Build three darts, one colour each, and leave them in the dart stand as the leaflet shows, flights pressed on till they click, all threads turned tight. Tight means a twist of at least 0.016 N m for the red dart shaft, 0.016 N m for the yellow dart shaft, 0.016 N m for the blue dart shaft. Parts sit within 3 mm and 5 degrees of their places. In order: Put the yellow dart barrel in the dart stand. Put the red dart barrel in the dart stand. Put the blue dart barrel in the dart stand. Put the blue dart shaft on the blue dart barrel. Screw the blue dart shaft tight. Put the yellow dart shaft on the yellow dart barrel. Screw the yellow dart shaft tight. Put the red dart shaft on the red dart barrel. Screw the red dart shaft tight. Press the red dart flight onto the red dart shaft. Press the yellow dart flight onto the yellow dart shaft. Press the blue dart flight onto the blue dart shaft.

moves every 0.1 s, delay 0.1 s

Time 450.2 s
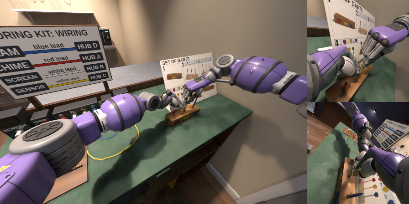C538 R543578353481598500403482482000t514540625i517557626m507544563r490542557e606535294 L539587354580559491489500401000t513459623i518451625m506456568r490459560e447551279 E476538

Rt496498500i504503500m500500503r500500503
Rt493502500i506499500
Rt492505500i507496500m500500502r500499502
Rt495506500i504495500
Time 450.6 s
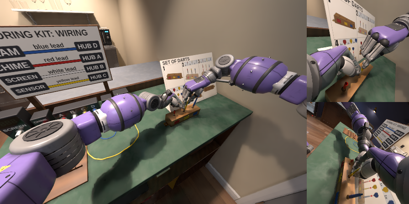C538 R543578353481598500403482482000t508538625i522559626m507544567r490542560e606536294 L539587354580559491489500401000t513459623i518451625m506456568r490459560e447551279 E476538

Rt501506499i500494499m500500502
Rt507508499i497492498r500500501
Rt510510499i496491498
Rt509505500i497496499
